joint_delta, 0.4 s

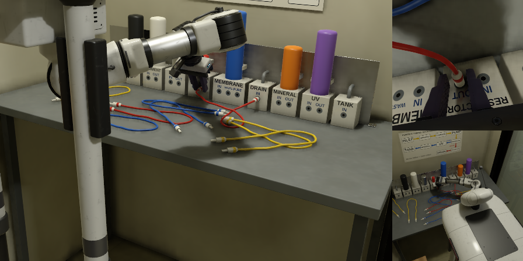R joints 44 104 -100 99 76 -62 62, 870 42 48, 50 0 -87, -1 100 -1, 25. Torso joints 587. Base. Camera -470 -717 479, 81 46 -36, 51 -86 4

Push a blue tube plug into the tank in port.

R514543510548502427667505 B500500500
